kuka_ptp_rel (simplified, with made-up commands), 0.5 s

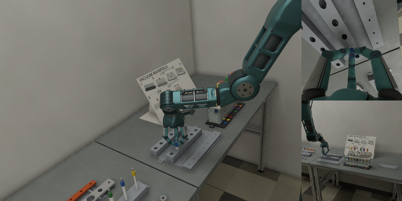R joints -56 21 67 -40 -87 -90, 368 305 78, -1 0 -100, -85 53 0, 14, tips 0 -15 152, 14 8 152, -13 8 152. Torso joints 828. Base. Camera -405 653 674, 86 -29 -41, -38 -91 -15

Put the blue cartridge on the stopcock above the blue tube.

PTP_REL {A1 -0.01, A2 -0.01, A3 0.13, A4 0.00, A5 -0.10, A6 -0.06}
GRIP(0.0)
SET_thumb({thumb_x 0.0, thumb_y 9.5, thumb_z -6.0})
SET_index({index_x -13.2, index_y -7.6, index_z -8.0})
SET_middle({middle_x 12.9, middle_y -7.2, middle_z -7.9})
